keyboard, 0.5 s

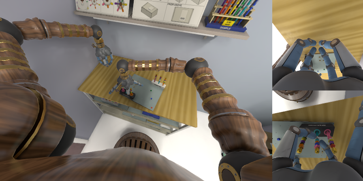R -83 684 443, 0 100 1, -29 -1 96, 21, tips 0 -20 163, 146 0 157, 0 20 163, -144 0 160. L -275 592 678, 0 100 0, -18 0 98, 19, tips 0 19 179, 20 0 179, 0 -20 179, -19 0 179. Base. Camera 1619, 0 84 54, 100 0 0

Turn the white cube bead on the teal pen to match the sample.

R> f4 x21 thumb 0 8 0 middle 0 -9 0 ring 1 0 1 L> x1
